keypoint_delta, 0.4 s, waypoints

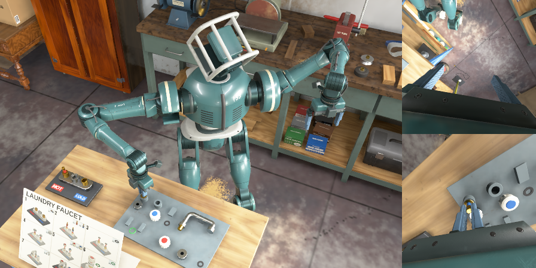R -251 1325 936, -1 100 1, 70 1 -71, 11. L 460 1060 1064, 0 100 0, 98 0 18, 110. Base. Camera 1384, -1 72 69, 100 1 0

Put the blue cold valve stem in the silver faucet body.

R490437503507501492492501507 L500500500 B500500500
